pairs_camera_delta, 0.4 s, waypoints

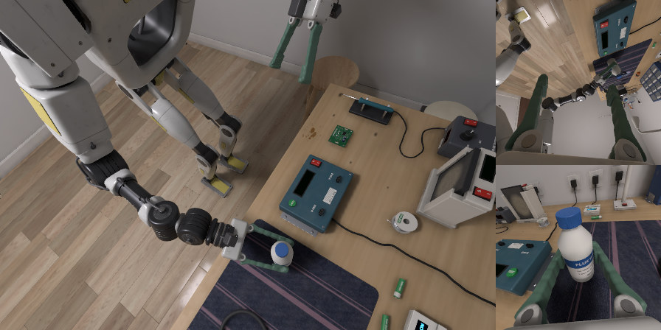R 98 240 628, 95 31 3, -27 87 -42, 50. L 107 -244 613, -25 83 50, 43 56 -71, 124. Camera 739, -14 -47 -87

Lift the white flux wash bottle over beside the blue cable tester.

R: position x=-7 y=-25 z=-47 grip=-6 | L: position x=+0 y=+0 z=+0
